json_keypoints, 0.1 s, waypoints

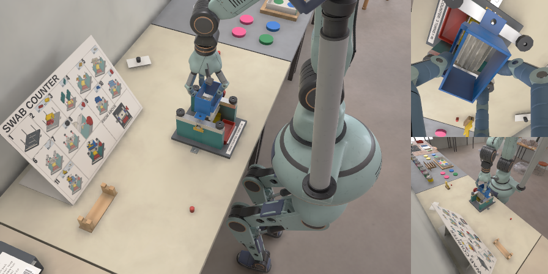R 281 61 181, -1 0 -100, 100 0 -1, 52, tips 0 -44 147, 23 18 144, -22 18 144. Base. Camera -44 876 1013, 23 -60 -77, -92 -39 2
{"arm": {"points": [281.6, 60.9, 300.6, 244.8, 61.2, 180.8, 316.6, 61.0, 180.3], "thumb": [0.0, -43.6, 146.7], "index": [22.8, 18.2, 144.4], "middle": [-22.2, 18.5, 143.9]}, "base": [0.0, 0.0, 0.000]}

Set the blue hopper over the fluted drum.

{"arm": {"points": [287.8, 59.2, 295.7, 254.7, 59.3, 176.8, 312.8, 59.1, 174.8], "thumb": [0.0, -20.0, 140.4], "index": [15.7, 3.1, 139.3], "middle": [-14.2, 2.4, 138.2]}, "base": [-0.2, 0.4, 0.000]}
